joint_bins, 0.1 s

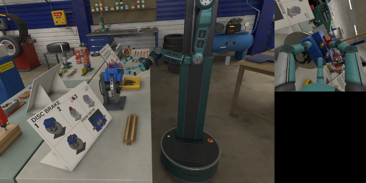R joints 92 -4 109 54 -69 9, 193 -471 291, 30 -95 -13, -79 -32 53, 59, tips 0 -37 152, 32 18 152, -34 20 153. Torso joints 792. Base. Camera 1235 -139 656, -86 -22 -45, -22 97 -6

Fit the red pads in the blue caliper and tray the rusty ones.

130 121 138 128 124 130 100 128 128 128 128 128 128 128 128 128 128 128 128 128
